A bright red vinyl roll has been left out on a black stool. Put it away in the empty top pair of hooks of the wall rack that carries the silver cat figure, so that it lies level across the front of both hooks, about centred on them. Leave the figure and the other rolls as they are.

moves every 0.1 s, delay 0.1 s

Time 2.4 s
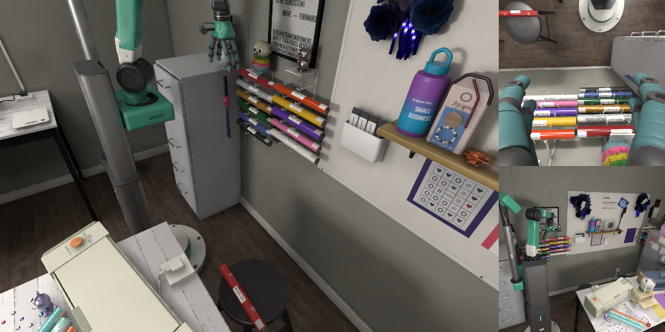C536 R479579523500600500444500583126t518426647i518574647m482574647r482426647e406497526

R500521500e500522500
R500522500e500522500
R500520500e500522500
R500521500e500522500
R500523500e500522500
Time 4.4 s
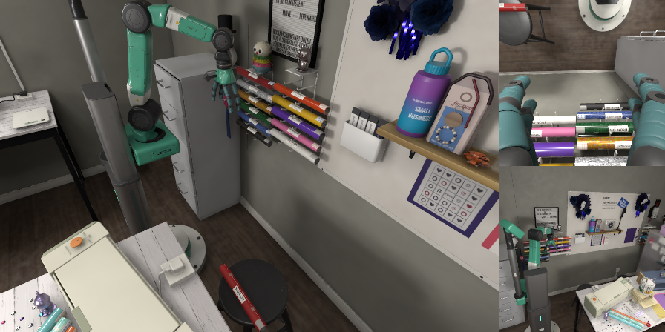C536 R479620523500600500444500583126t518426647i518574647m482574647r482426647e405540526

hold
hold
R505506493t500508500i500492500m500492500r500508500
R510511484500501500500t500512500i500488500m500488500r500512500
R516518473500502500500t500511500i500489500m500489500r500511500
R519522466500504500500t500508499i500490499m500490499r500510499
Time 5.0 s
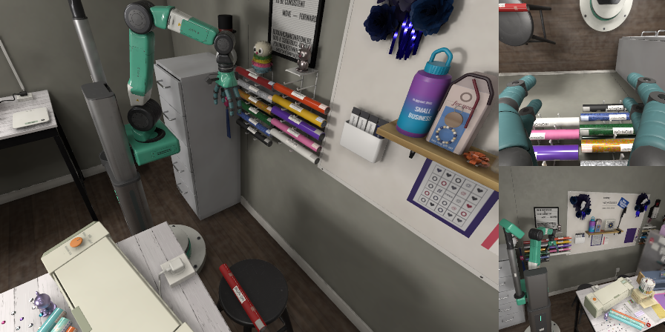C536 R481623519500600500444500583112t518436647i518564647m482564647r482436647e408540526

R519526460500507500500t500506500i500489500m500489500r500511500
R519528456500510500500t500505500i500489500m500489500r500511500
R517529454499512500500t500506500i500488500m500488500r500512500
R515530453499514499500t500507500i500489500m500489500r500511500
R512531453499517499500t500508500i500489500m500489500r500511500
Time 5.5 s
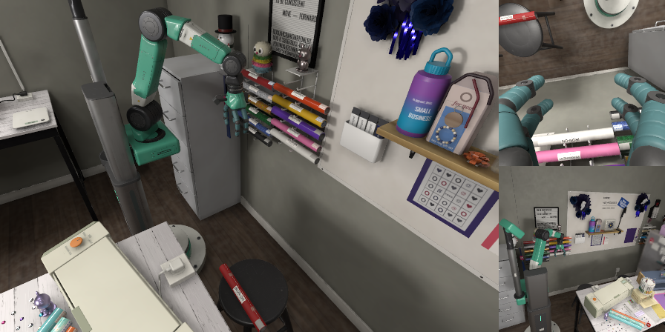C536 R491636497499600500458499591085t518446647i518547647m482547647r482453647e422545518

R509530453500518500500t500508500i500495500m500495500r500505500
R507530455500519500500t500509500i500495500m500495500r500505500
R505530456499519500500t500509500
R502529459499520500500t500501500i500493499m500493499r500507499
R501529461499520500500t500511498i500480496m500480496r500520496
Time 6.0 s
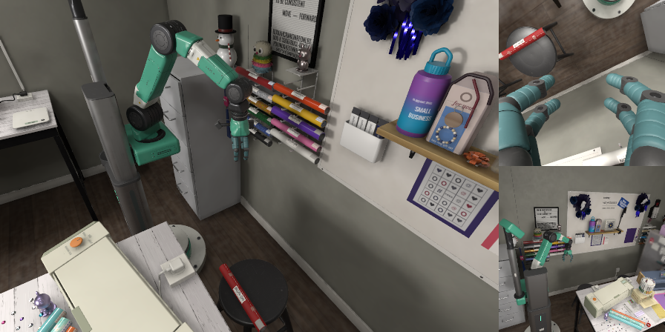C536 R495652474500600500489500599063t518459647i518538647m482538647r482462647e434552505

R500529462499520499500t500505499i500495499m500495499r500505499
R498529463499519500500t500502500i500506501m500506501r500494501
R497529464500519500500t500497501
R497531464500519500500
R496532465500520499500
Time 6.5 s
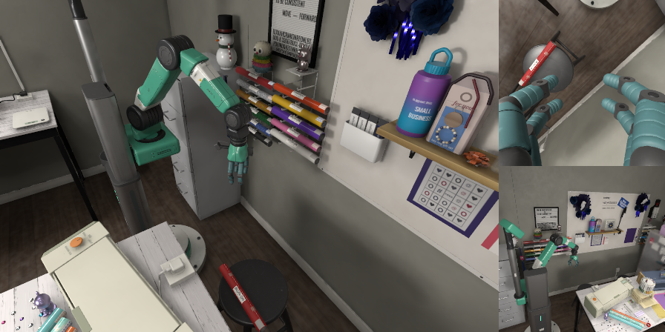C536 R494667455500600501524500597058t518463646i518536647m482536647r482464647e441562492

R494533466499520500500
R493534467499519500500
R493537468499519500500
R492540468500519500500
R491543468500519500500
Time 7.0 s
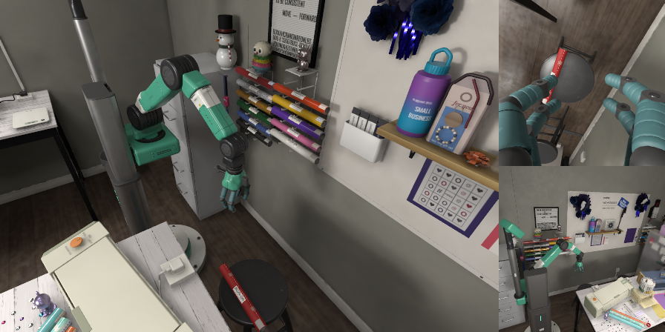C536 R491685438500600500556500583059t518462647i518537647m482537647r482463647e446574478

R491546470500518500500
R491548472499517499500
R491550476499515500500
R491551478499513500500
R492553481500510500500
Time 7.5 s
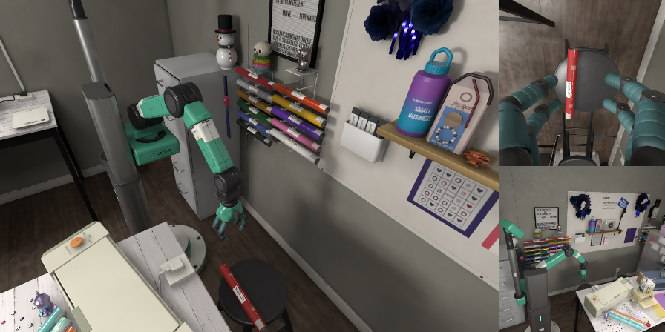C536 R486709423500600500578500563059t518462647i518537647m482537647r482463647e449592464

R493554484500508500500
R495554488499505500500
R497552492
R497547495
R498539496500500499500
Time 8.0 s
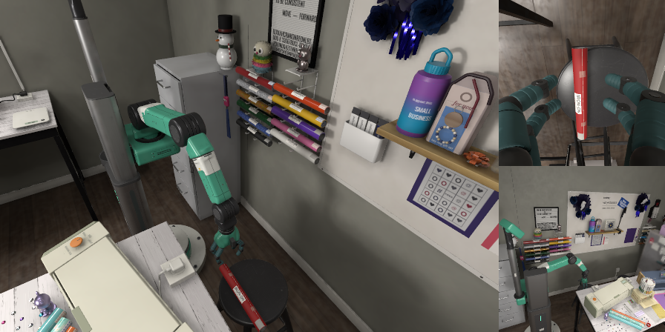C536 R483736417499600500584500555059t518462647i518537647m482537647r482463647e451614455

R499528498
R500520500
R501510500
hold
R500500500
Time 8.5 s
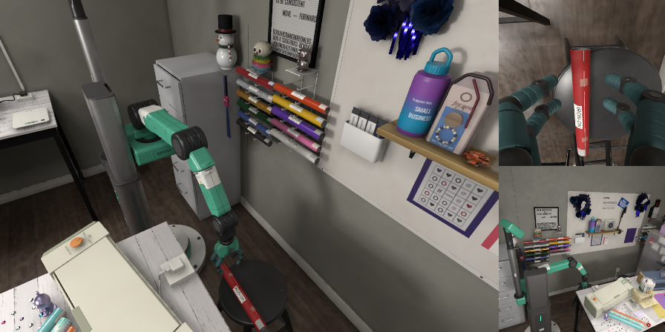C536 R483747416500600500584500555059t518462647i518537647m482537647r482463647e452626453

hold
R500501500
R501509497
R502519495
R503529494
R503533495500501500500
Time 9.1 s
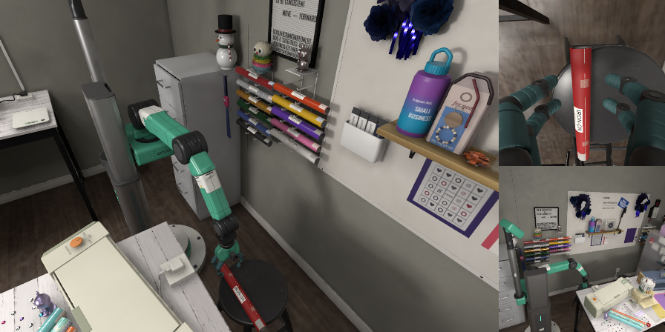C536 R484752415500600500584500555059t518462647i518537647m482537647r482463647e452631452

R502533496
R501528497
R500521499
R500515500
R500508500
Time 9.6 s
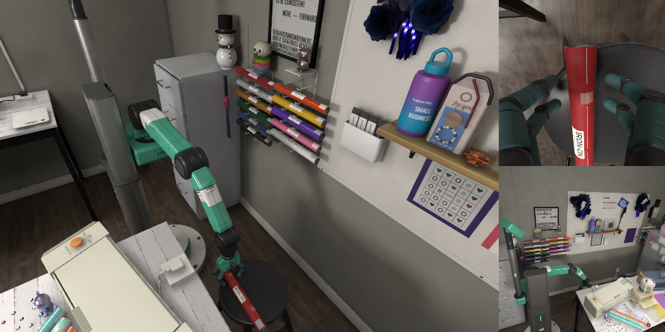C536 R484766413500600500584500554059t518462647i518537647m482537647r482463647e451648452

R500503500
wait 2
Rt500505500i500495500m500495500r500505500
hold
Rt500505500i500495500m500495500r500505500
Rt500505500i500495500m500495500r500505500
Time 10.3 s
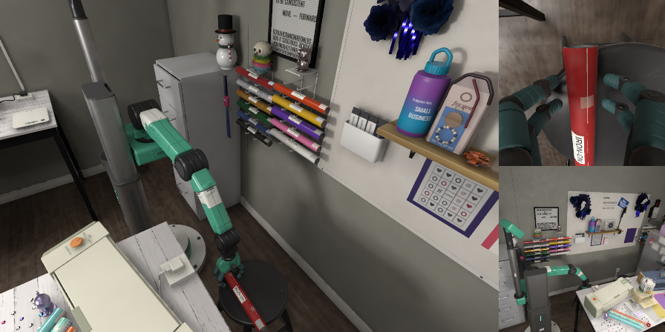C536 R484768413500600500584500554053t518466647i518534647m482534647r482466647e451650453

Rt500505500i500495500m500495500r500505500
Rt500505500i500495500m500495500r500505500
Rt500505500i500495500m500495500r500505500
Rt500505500i500495500m500495500r500505500
Rt500505500i500495500m500495500r500505500
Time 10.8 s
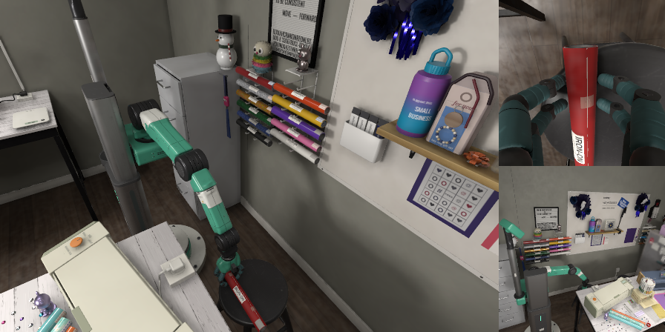C536 R484768413500600500584500554038t518473647i518528647m482528647r482472647e451650453

Rt500500499i500499500m500499500r500505500
Rt500507498i500490497m500490497r500509497
Rt500519493i500473490m500473490r500526490
Rt500529487i500459479m500459479r500539479
Rt500531485i500456476m500456476r500542476
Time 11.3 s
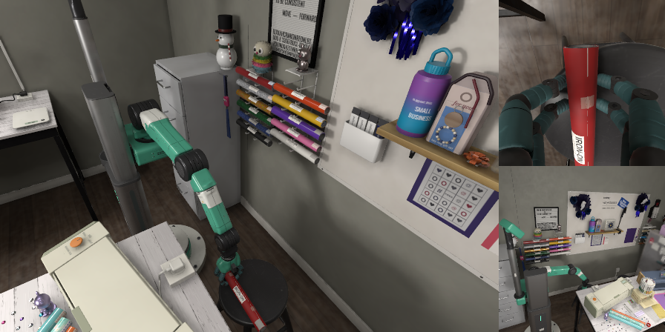C536 R484768413500600500584500554032t518476646i518524646m482525646r482476646e451650453

R500496500r500542477
R501490500
R501480500
R501470500
R501460501
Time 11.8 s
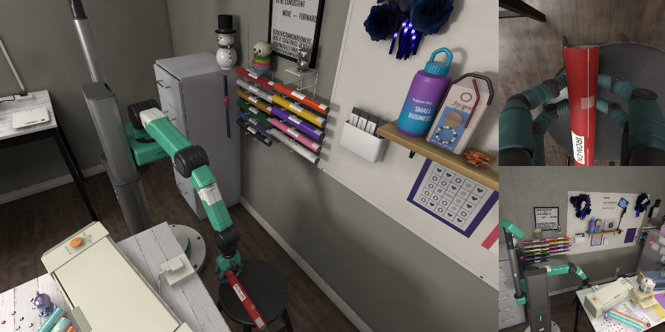C536 R484763413500600500584500554031t518477646i518524646m482524646r482477646e451646452

R503451503
R504444504
R505442505
R506443507
R507443508
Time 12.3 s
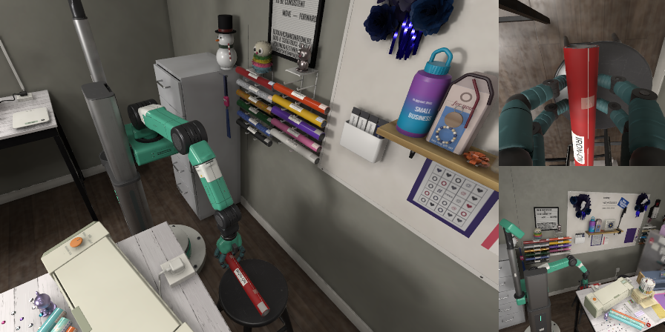C536 R486736415500600500584500554031t518477646i518524646m482524646r482477646e452621454

R508444509
R509443511
R510445512500499500500
R511445513
R512445515
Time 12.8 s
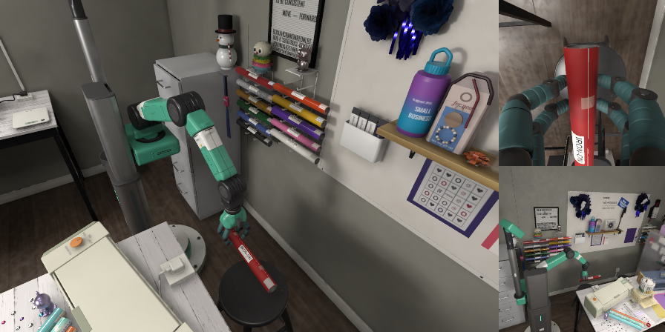C536 R491708421500600500584500554031t518477646i518524646m482524646r482477646e451598461

R512446516
R513447517
R514447519
R515447521500499500500
R515449522
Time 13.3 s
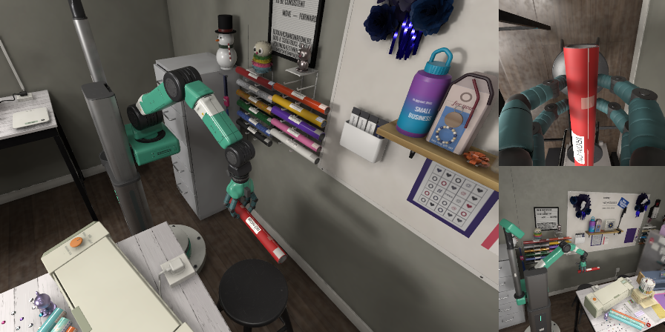C536 R497680430500600500584500555031t518477646i518524646m482524646r482477646e448581472

R515450523
R515451525
R516451527
R516452528
R516454530
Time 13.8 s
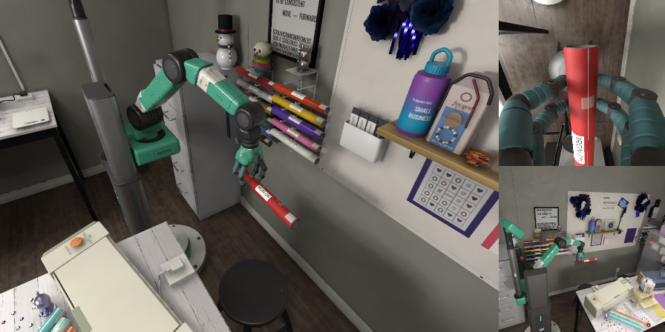C536 R505655442500600500583500555031t518477646i518524646m482524646r482477646e447570484

R515455533500499500500
R515456535
R515458536
R515459537502500498500
R514461540503500495500
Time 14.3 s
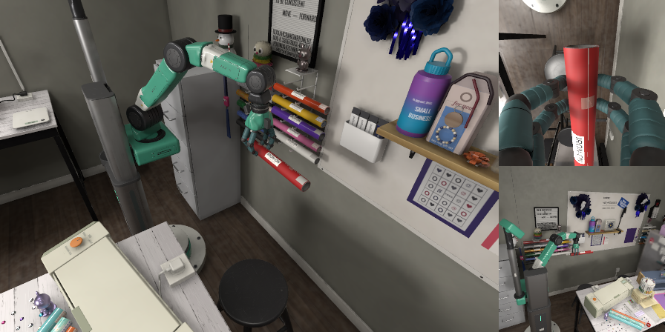C536 R513632460500600500583500556031t518477646i518524646m482524646r482477646e446564495

R512463541505500493500
R511464543506500491500
R510466543507500490500
R508467546507499489500
R506470548508499488500
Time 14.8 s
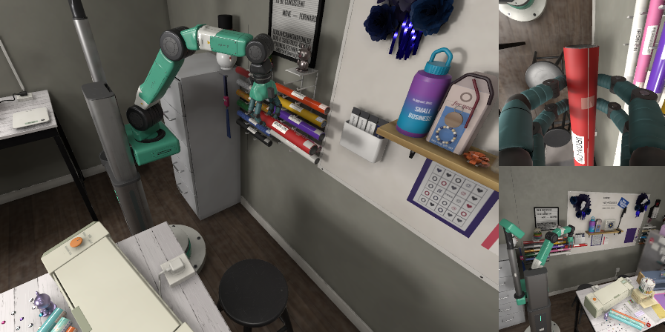C536 R519614482514599510582483555031t518477646i518524646m482524646r482477646e442557504

R505472550508500488500
R503475550508500488500
R502476551508500489500
R499479552507500490500
R497481552506500491500
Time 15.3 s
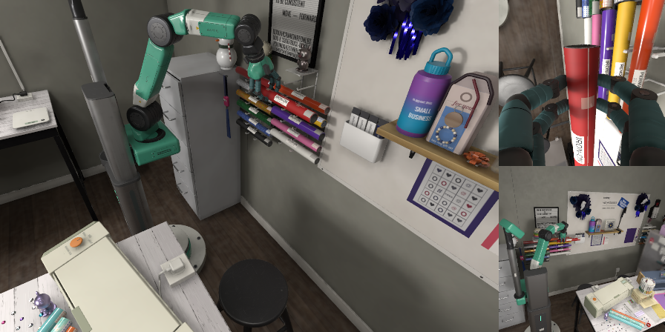C536 R522600508533592523576460552031t518477646i518524646m482524646r482477646e430548514

R496484549505500493500
R495487542503500495500
R496492533
R496495524
R498497514
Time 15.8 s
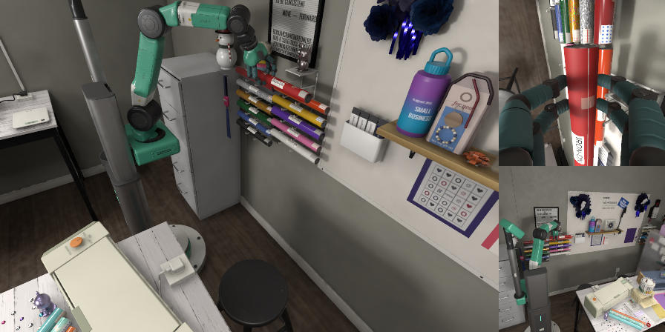C536 R520594529541587528572450549031t518477646i518524646m482524646r482477646e420543523

R499498506
hold
hold
hold
R504500503
R509499506500499499500
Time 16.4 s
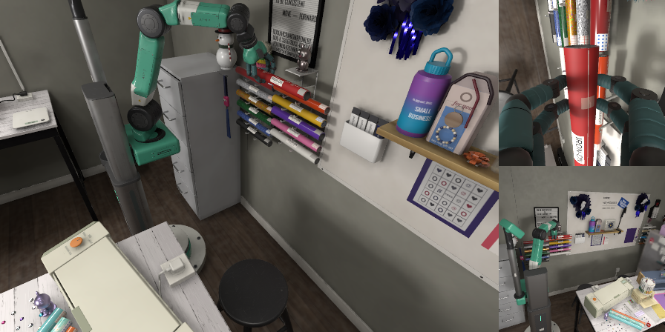C536 R519593532541587528572450549031t518477646i518524646m482524646r482477646e419543524

R514499509
R515499509
R515499510
R515499510
R515499510
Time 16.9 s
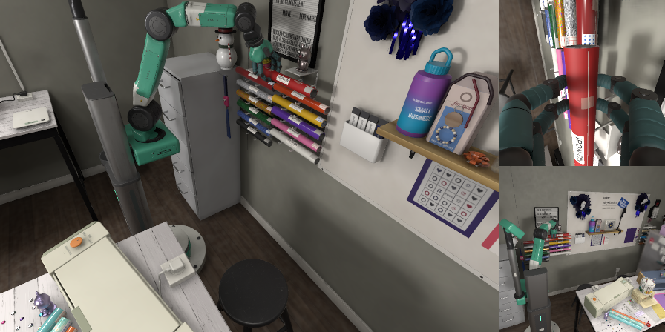C536 R526593537541587528571450549031t518477646i518524646m482524646r482477646e425545524

R515500510
R515500511
R515501510
R513503509
R511505508t500529487m500457476r500541478
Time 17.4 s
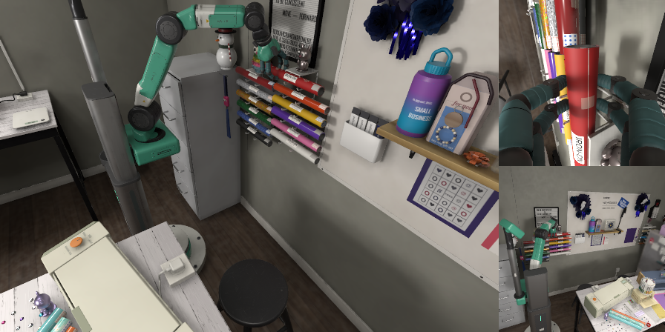C536 R534593542541587528571450549031t518477646i518524646m482524646r482477646e433549526

R508505505
R505505503
hold
R501501501
R500500500
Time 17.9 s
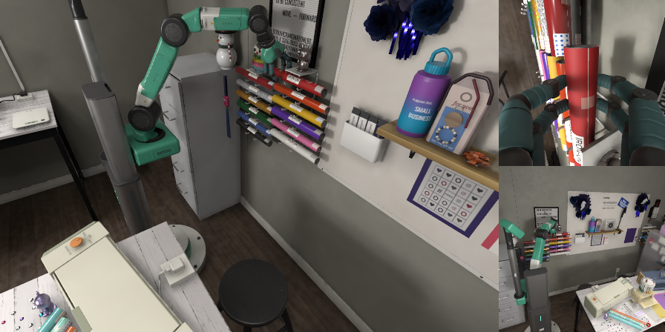C536 R537595544541587528571450549031t519477646i518524646m482524646r482477646e436551527

hold
Rt500523491i500466484m500466484r500532485
Rt500508498i500487497m500487497r500512497
Rt500499500i500501500m500501500r500499500
Rt500497500i500503500m500503500r500497500
Rt500496500i500504500m500504500r500496500
Rt500486500i500513500m500513500r500486500
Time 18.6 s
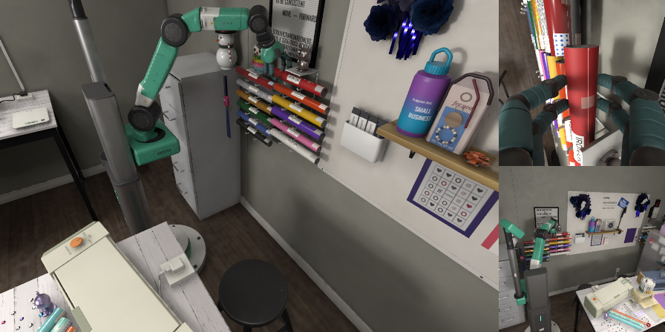C536 R537595544542586528571450549036t519475646i518527647m482527647r482475646e436550527

Rt500488500r500488500
Rt500492500i500508500m500508500
Ri500502500r500497500
hold
R500499500
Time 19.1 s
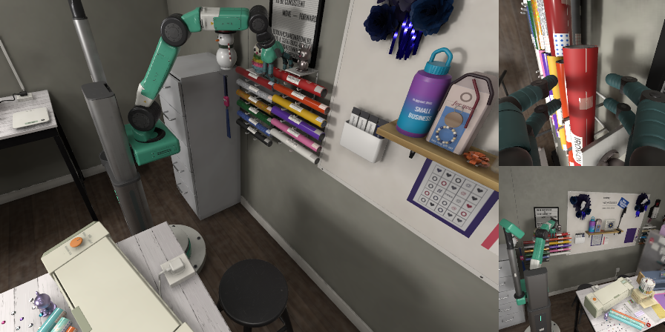C536 R537595544542587528571450549060t519462646i518538647m482538647r482462646e436550527

R498496499
R496492497
R492486495
R489481492
R484477489
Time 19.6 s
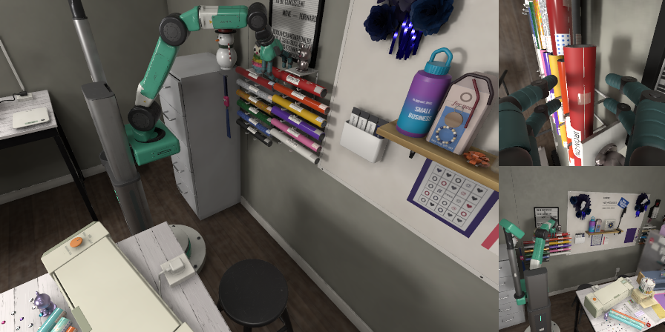C536 R536592543542586528571450549060t519462646i518538647m482538647r482462646e435550526

R480475486
R476474484
R474476482
R474482482
R477487484
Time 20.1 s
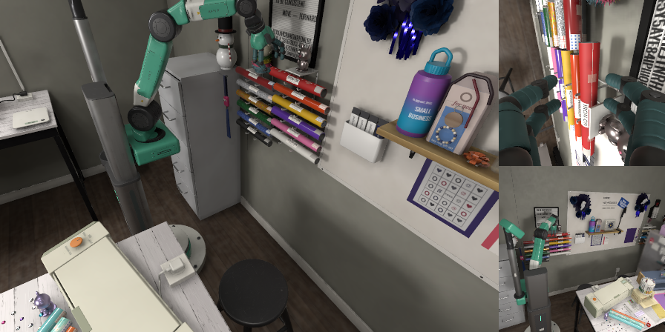C536 R525580536542586528571450549060t519462646i518538647m482538647r482462646e426546524

R481492488
R487495491
R493498496
R498500498
hold
